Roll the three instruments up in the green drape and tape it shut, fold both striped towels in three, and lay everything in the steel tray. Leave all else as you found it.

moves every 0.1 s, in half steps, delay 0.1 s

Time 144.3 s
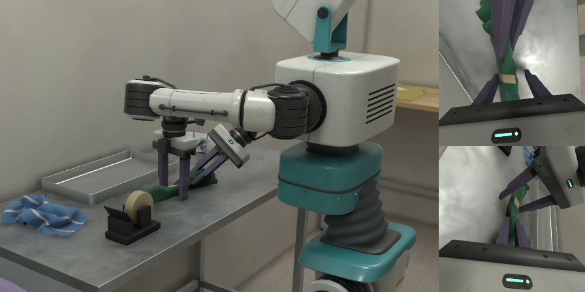C516 R482649670427564474433441545014e582581737 L472655656500600500571500430072e460571584

L495500506
L493500507500500500497
L493500507
L495500506500500500497
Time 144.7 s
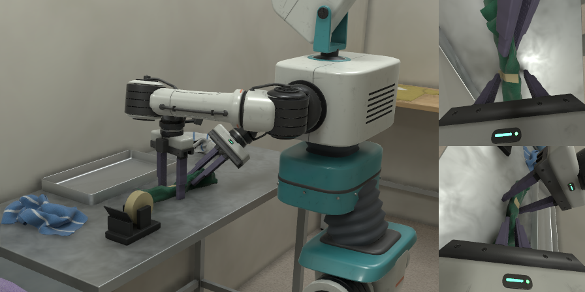C516 R482649670427564474433441545014e582581737 L470655658500600500571500430066e461572585

L495498506
L496498505500500500497
hold
L500500500501500502497
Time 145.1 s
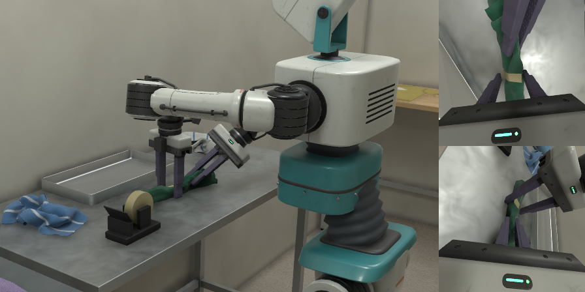C516 R482649670427564474433441545014e582581737 L469655659500600500571500430060e461572586

hold
L500500500500500500497
hold
L500500500500500500497
